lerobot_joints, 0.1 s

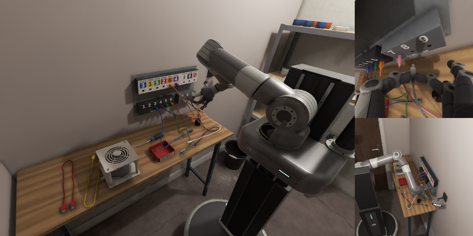R joints 83 73 -54 96 -35 -99 -139, -111 -644 986, 45 -58 -68, -81 6 -59, 5, tips 0 -17 158, 30 91 177, 0 12 161, -30 91 178. Torso joints 919. Base. Camera 655 163 1562, -52 -66 -55, -81 58 7
{"j1.pos": 83.0, "j2.pos": 73.1, "j3.pos": -54.3, "j4.pos": 95.7, "j5.pos": -34.7, "j6.pos": -98.5, "j7.pos": -139.4, "grip.pos": 3, "thumb_x.pos": 0.0, "thumb_y.pos": -16.6, "thumb_z.pos": 158.2, "index_x.pos": 30.3, "index_y.pos": 91.3, "index_z.pos": 177.5, "middle_x.pos": 0.0, "middle_y.pos": 11.5, "middle_z.pos": 160.7, "ring_x.pos": -30.3, "ring_y.pos": 91.2, "ring_z.pos": 177.5, "t1.pos": 918.6, "forward.pos": 0.0, "left.pos": 0.0, "turn_left.pos": 0.0}

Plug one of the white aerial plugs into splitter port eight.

{"j1.pos": 82.9, "j2.pos": 73.1, "j3.pos": -54.3, "j4.pos": 95.8, "j5.pos": -34.7, "j6.pos": -98.5, "j7.pos": -139.4, "grip.pos": 0, "thumb_x.pos": 0.0, "thumb_y.pos": -6.5, "thumb_z.pos": 152.1, "index_x.pos": 30.3, "index_y.pos": 110.3, "index_z.pos": 167.5, "middle_x.pos": 0.0, "middle_y.pos": -5.4, "middle_z.pos": 151.5, "ring_x.pos": -30.3, "ring_y.pos": 110.3, "ring_z.pos": 167.5, "t1.pos": 918.6, "forward.pos": 0.0, "left.pos": 0.0, "turn_left.pos": 0.0}
